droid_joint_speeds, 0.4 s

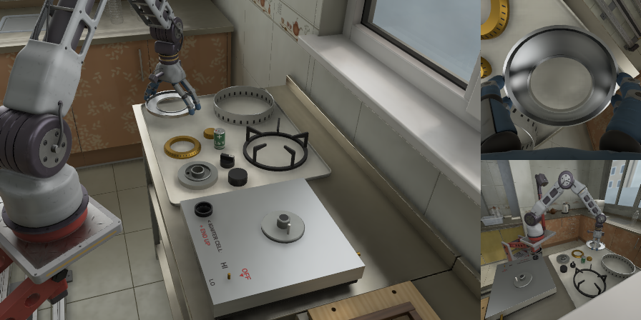R joints -21 42 97 0 41 -81, 846 215 55, 0 0 -100, -20 98 0, 126, tips 19 -88 137, 18 88 137, -18 89 137, -18 -88 137. Torso joints 378. Base. Camera 11 -777 775, 62 52 -59, 65 -76 3

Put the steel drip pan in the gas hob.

[0.31, -0.39, 0.46, 0.00, -0.07, -0.31, 0.00, -0.002, 0.002, 0.000, 0.000, 0.000, 0.000, 0.000, 0.002, -0.002, 0.000, 0.002, -0.001, 0.000, 0.000, 0.000, 0.000]
